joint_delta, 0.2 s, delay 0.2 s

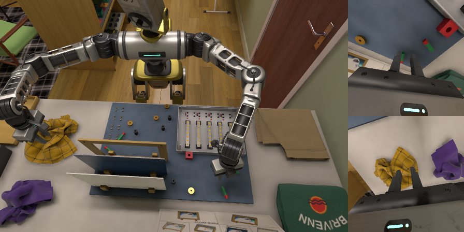R joints 93 65 -75 83 -91 108 -69, 459 -420 991, 0 0 -100, 100 -6 0, 24. L joints 101 39 -112 69 -84 72 43, 584 298 880, 16 5 -99, -25 97 1, 24. Torso joints 345. Base. Camera 807 95 1726, -52 0 -86, 0 100 0

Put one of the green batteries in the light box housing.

L443423517331508469451500 B500500500
